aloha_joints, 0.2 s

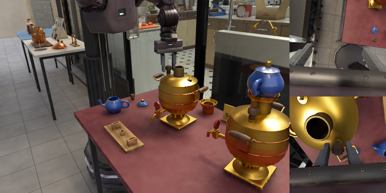R joints 116 40 -128 96 -67 17 8, 515 -240 245, 0 1 -100, -71 -70 -1, 34. L joints 42 113 -2 141 -70 39 -54, 343 261 462, 33 -28 -90, -42 -90 12, 110. Torso joints 753. Base. Camera 932 -1118 540, -48 78 -40, 86 51 -4
[0.726, 1.970, -0.029, 2.469, -1.215, 0.684, -0.935, 1.00, 2.018, 0.705, -2.235, 1.671, -1.161, 0.300, 0.143, 0.31, 0.753, 0.000, 0.000, 0.000]

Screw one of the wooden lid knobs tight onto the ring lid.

[0.726, 1.970, -0.029, 2.468, -1.215, 0.685, -0.936, 1.00, 2.017, 0.699, -2.235, 1.671, -1.165, 0.298, -0.305, 0.31, 0.753, 0.000, 0.000, 0.000]
